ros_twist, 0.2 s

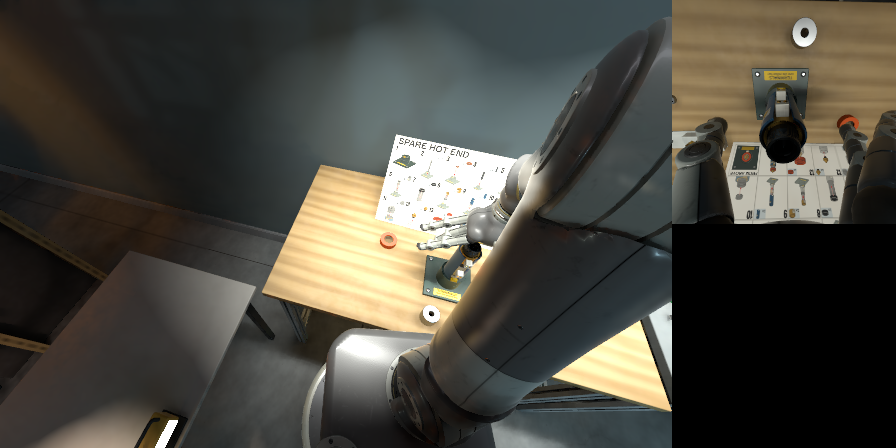R 388 -162 979, 3 3 -100, 25 97 4, 152, tips 0 -90 176, 30 123 159, 0 89 179, -30 125 157. Base. Head 4 55. Camera 13 162 1606, 58 4 -82, 7 -100 0

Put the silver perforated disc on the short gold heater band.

twist: {linear: {x: -0.004, y: -0.016, z: 0.096}, angular: {x: 0.00, y: 0.00, z: 0.00}}
gripper: {position: 0.135}
thumb: {thumb_x: 0.000, thumb_y: 0.044, thumb_z: -0.003}
index: {index_x: 0.000, index_y: 0.000, index_z: 0.000}
middle: {middle_x: 0.000, middle_y: -0.041, middle_z: -0.001}
ring: {ring_x: 0.000, ring_y: 0.000, ring_z: 0.000}
cmd_vel: {linear: {x: 0.000, y: 0.000}, angular: {z: 0.00}}
head: {pan: 0.00, tilt: 0.00}
